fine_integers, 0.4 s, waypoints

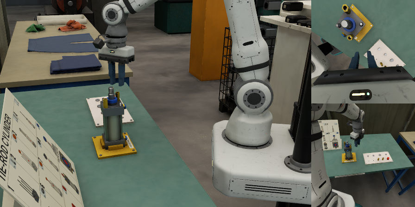R 503 -13 198, 0 2 -100, 95 -31 0, 23. Base. Camera 229 1040 573, 12 -91 -39, -99 -14 1
50307,-1340,19844,-25340,-18386,-187,2261,0,0,0

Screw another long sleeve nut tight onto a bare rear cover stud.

52344,-8578,15652,-15844,-27117,-149,2261,-6,0,1
